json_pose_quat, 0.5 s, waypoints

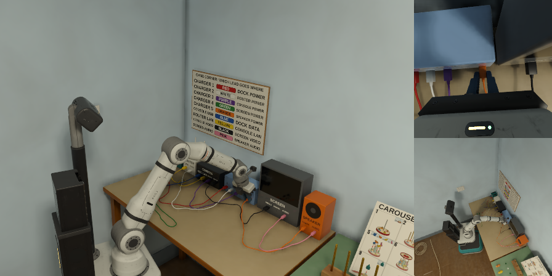R 708 64 44, 41 11 -90, 26 -96 0, 16. Base. Camera -265 -1194 970, 46 81 -36, 87 -49 3
{"arm": {"position": [0.708, 0.064, 0.044], "rotation": [0.029, -0.967, -0.130, -0.218], "gripper": 0.016}, "base": [0.000, 0.000, 0.000]}

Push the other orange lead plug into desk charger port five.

{"arm": {"position": [0.714, 0.065, 0.044], "rotation": [0.029, -0.965, -0.129, -0.225], "gripper": 0.008}}
